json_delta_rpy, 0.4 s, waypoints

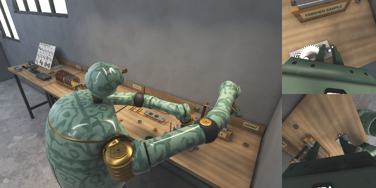R 647 -198 1052, 1 0 -100, -100 0 -1, 66. L 576 -100 954, 49 -7 -87, -14 -99 0, 23. Base. Camera -52 -618 1648, 42 76 -49, 87 -49 -2

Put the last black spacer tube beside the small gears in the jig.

{"right": {"position": {"x": 0.0, "y": -0.1, "z": -0.1}}, "left": {"position": {"x": -0.5, "y": -0.4, "z": 9.5}, "rotation": {"roll": 0.0, "pitch": 0.1, "yaw": -0.1}}, "base": {"forward": -0.1, "left": -0.1, "turn_left": 0.0}}
